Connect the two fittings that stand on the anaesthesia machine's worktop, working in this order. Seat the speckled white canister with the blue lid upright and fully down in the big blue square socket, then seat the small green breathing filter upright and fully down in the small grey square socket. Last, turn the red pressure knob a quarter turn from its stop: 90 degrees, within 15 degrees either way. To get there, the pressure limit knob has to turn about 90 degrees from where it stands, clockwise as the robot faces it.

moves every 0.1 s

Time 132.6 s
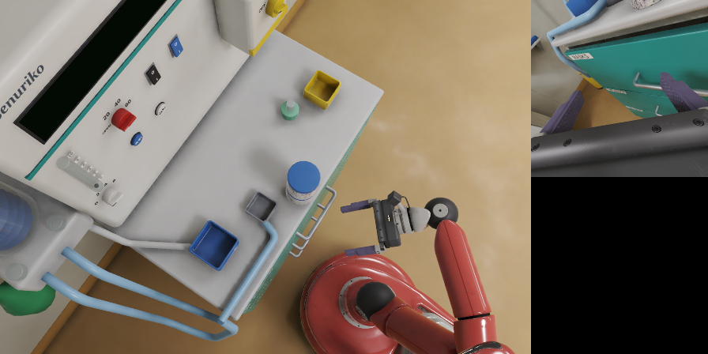C573 R551770298408537490501529596110e615751218

R500500501
R499497501
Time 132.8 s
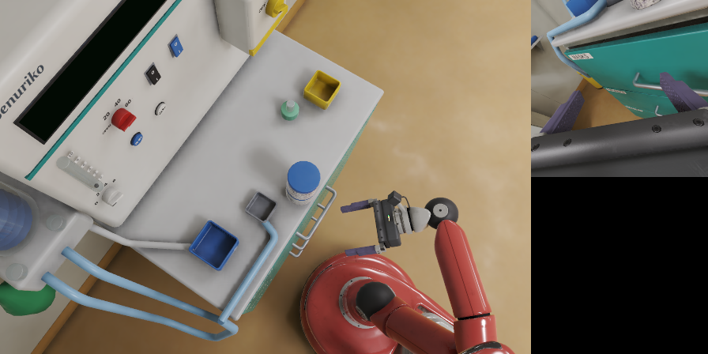C573 R551770298408537490501529596110e615751218

R499490501e500491500
R499483501e500482500
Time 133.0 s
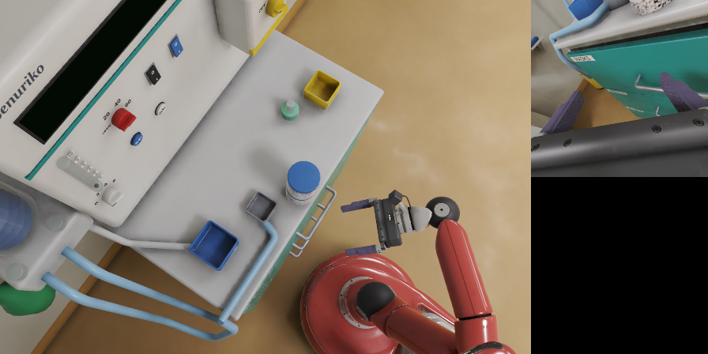C573 R550767298408537490501529596110e615750218

R500478501e500478500
R500478501e500479500
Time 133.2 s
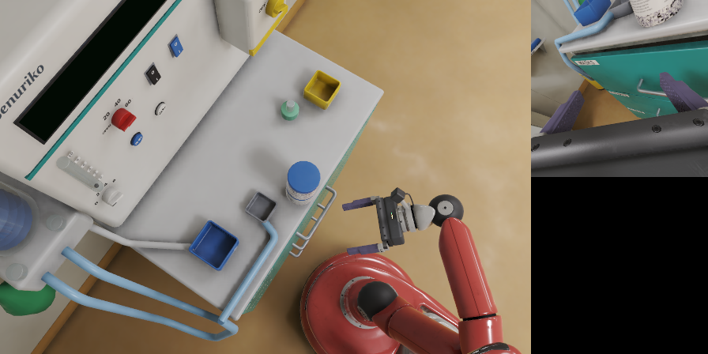C573 R551762298408537490501529596110e615745218

R500481501e500480500
R499489501e500484500
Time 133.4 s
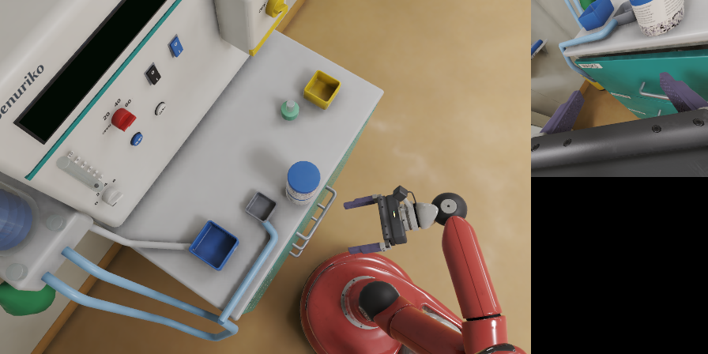C573 R551758298408537490501529596110e615740218

hold
hold
